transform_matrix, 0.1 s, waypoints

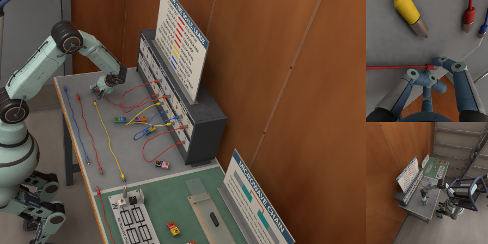R 381 220 10, -24 52 -82, -33 75 57, 30, tips 0 28 102, 18 10 147, -17 10 146. Base. Camera -18 -1400 1418, 36 64 -68, 92 -36 16
matrix: -0.913 -0.330 -0.240 0.381 -0.408 0.749 0.522 0.220 0.008 0.574 -0.819 0.010; gripper: 0.030; thumb: 0.000 0.028 0.102; index: 0.018 0.010 0.147; middle: -0.017 0.010 0.146
base: 0.000 0.000 0.000

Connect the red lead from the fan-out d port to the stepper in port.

matrix: -0.913 -0.330 -0.240 0.381 -0.408 0.750 0.522 0.220 0.008 0.574 -0.819 0.011; index: 0.018 0.010 0.146; middle: -0.018 0.011 0.146
